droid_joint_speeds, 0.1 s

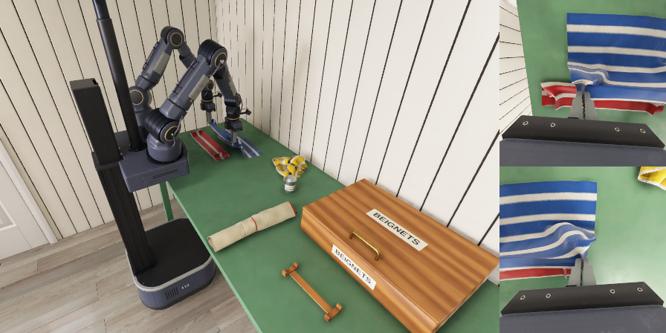R joints -18 47 -2 104 -29 39 40, 445 -81 116, -1 0 -100, 0 -100 0, 3. L joints -22 44 -36 107 7 33 -10, 445 231 117, -1 0 -100, 0 -100 0, 3. Torso joints 593. Base. Camera -169 -1231 794, 44 71 -55, 85 -53 -1

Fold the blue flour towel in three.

[0.08, 0.04, 0.07, -0.28, 0.08, 0.27, -0.16, 0.97, -0.01, 0.07, 0.00, -0.30, -0.05, 0.31, 0.09, 0.97, -0.002, 0.000, 0.000, 0.00]
